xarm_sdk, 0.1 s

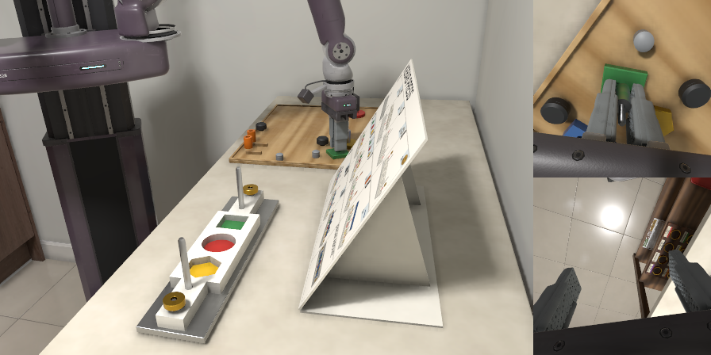R 331 -109 311, 0 0 -100, 0 100 0, 94. L 140 586 37, 0 0 -100, -100 -5 0, 15. Base. Camera 1166 206 465, -89 17 -42, 22 97 -6
right.set_servo_cartesian([331.5, -109.2, 310.5, -179.9, -0.1, -180.0])
right.set_gripper_position(850)
left.set_servo_cartesian([140.5, 586.3, 37.2, -179.8, 0.2, -87.3])
left.set_gripper_position(133)
base.move(0.0, 0.0, 0.0)

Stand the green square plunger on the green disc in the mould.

right.set_servo_cartesian([331.5, -109.1, 310.5, -179.9, -0.1, -180.0])
left.set_servo_cartesian([140.5, 586.0, 40.1, -179.8, 0.2, -87.4])
left.set_gripper_position(0)
base.move(0.1, 0.0, 0.0)
